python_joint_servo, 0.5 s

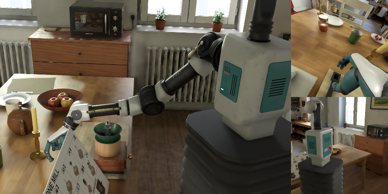R joints 26 29 54 41 -53 7, 531 -463 75, 1 34 -94, 92 -38 -13, 48, tips 15 15 124, 24 78 125, 7 78 125, -10 41 66, -22 39 59. Torso joints 458. Base. Camera 690 737 902, -38 -83 -41, -92 40 4
arm.servo_j([0.456, 0.512, 0.940, 0.718, -0.919, 0.125])
arm.gripper.move(0.048)
arm.move_thumb(0.015, 0.015, 0.124)
arm.move_index(0.024, 0.078, 0.125)
arm.move_middle(0.007, 0.078, 0.125)
arm.move_ring(-0.010, 0.041, 0.066)
arm.move_little(-0.022, 0.039, 0.059)
torso.move(0.458)
base.move(0.000, 0.000, 0.000)

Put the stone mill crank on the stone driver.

arm.servo_j([0.535, 0.485, 0.727, 0.770, -0.817, -0.014])
arm.gripper.move(0.049)
arm.move_thumb(0.015, 0.014, 0.124)
arm.move_little(-0.021, 0.040, 0.059)
